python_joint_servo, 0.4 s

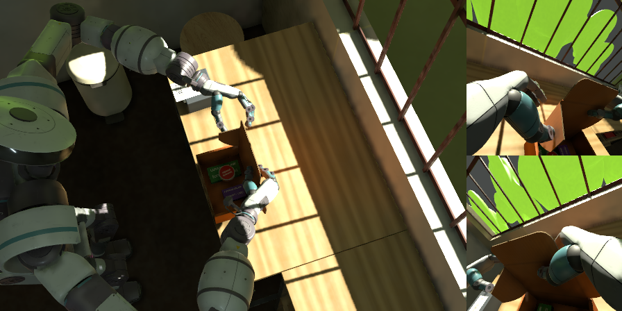R joints 113 61 -111 121 4 -12 146, 657 -55 970, -2 87 -50, 100 3 2, 0, tips 24 50 152, 25 67 154, 5 66 153. L joints 52 61 -40 121 64 -29 68, 650 120 950, 2 -86 -51, -100 -2 -1, 59, tips 21 -18 154, 30 -98 155, 6 -98 154. Torso joints 443. Base. Camera 461 -679 2644, 8 38 -92, 96 -28 -3
right.servo_j([1.968, 1.067, -1.931, 2.116, 0.062, -0.209, 2.556])
right.gripper.move(0.000)
right.move_thumb(0.024, 0.050, 0.152)
right.move_index(0.025, 0.067, 0.154)
right.move_middle(0.005, 0.066, 0.153)
left.servo_j([0.910, 1.057, -0.699, 2.119, 1.112, -0.498, 1.184])
left.gripper.move(0.059)
left.move_thumb(0.021, -0.018, 0.154)
left.move_index(0.030, -0.098, 0.155)
left.move_middle(0.006, -0.098, 0.154)
torso.move(0.443)
base.move(0.000, 0.000, 0.000)

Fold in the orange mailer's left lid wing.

right.servo_j([1.961, 1.061, -1.935, 2.109, 0.062, -0.213, 2.556])
right.move_thumb(0.025, 0.079, 0.140)
right.move_index(0.029, 0.045, 0.145)
right.move_middle(0.006, 0.057, 0.149)
left.servo_j([0.906, 1.028, -0.693, 2.130, 1.063, -0.524, 1.221])
left.gripper.move(0.050)
left.move_thumb(0.021, -0.023, 0.153)
left.move_index(0.030, -0.092, 0.155)
left.move_middle(0.006, -0.092, 0.154)
